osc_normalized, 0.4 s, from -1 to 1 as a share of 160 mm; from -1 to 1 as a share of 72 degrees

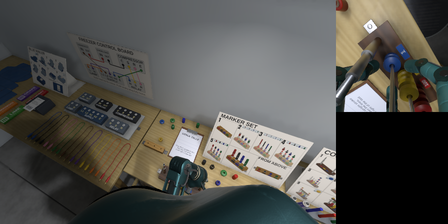R 166 -238 870, 0 -1 -100, 58 81 -1, 44, tips 0 -31 153, 26 15 153, -26 15 152. Base. Head -35 52. Camera 92 -43 1646, 50 -35 -79, -57 -82 0

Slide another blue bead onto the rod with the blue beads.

[0.011, -0.002, 0.570, 0.000, 0.000, 0.000, 0.40, 0.000, 0.000, 0.000, 0.000, 0.000, 0.000, 0.000, 0.000, 0.000, 0.000, 0.000, 0.000, 0.000, 0.000]
